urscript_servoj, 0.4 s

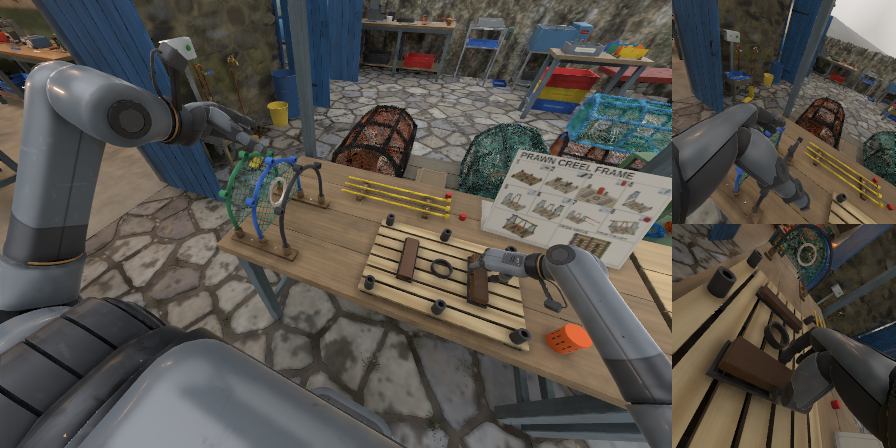R joints 27 42 -24 84 82 -63 -69, 618 -222 55, 22 6 -97, 17 98 10, 20, tips 17 21 123, 26 69 124, 6 45 64, -14 43 57. L joints -13 57 53 129 -111 82 -101, 453 367 439, 58 -52 -63, -63 -78 6, 96, tips 17 13 122, 29 -106 123, 6 -107 125, -18 -107 121. Torso joints 705. Base. Camera 124 32 659, 61 28 -74, 42 -91 0
servoj([0.4670, 0.7392, -0.4241, 1.4700, 1.4345, -1.1039, -1.2057]) # right
rq_move(203) # right
set_thumb([0.017, 0.021, 0.123]) # right
set_index([0.026, 0.069, 0.124]) # right
set_middle([0.006, 0.045, 0.064]) # right
set_ring([-0.014, 0.043, 0.057]) # right
servoj([-0.2203, 0.9953, 0.9268, 2.2554, -1.9349, 1.4334, -1.7696]) # left
rq_move(0) # left
set_thumb([0.017, 0.013, 0.122]) # left
set_index([0.029, -0.106, 0.123]) # left
set_middle([0.006, -0.107, 0.125]) # left
set_ring([-0.018, -0.107, 0.121]) # left
set_torso([0.705])
set_base([0.000, 0.000, 0.0000])

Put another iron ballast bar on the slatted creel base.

servoj([0.4644, 0.7325, -0.4285, 1.4592, 1.4309, -1.0954, -1.2156]) # right
rq_move(243) # right
set_thumb([0.026, 0.067, 0.102]) # right
set_index([0.022, 0.023, 0.097]) # right
set_middle([0.006, 0.044, 0.064]) # right
set_ring([-0.013, 0.043, 0.057]) # right
servoj([-0.2235, 0.9905, 0.9321, 2.2575, -1.9329, 1.4340, -1.7732]) # left
set_base([0.000, 0.000, 0.0002])
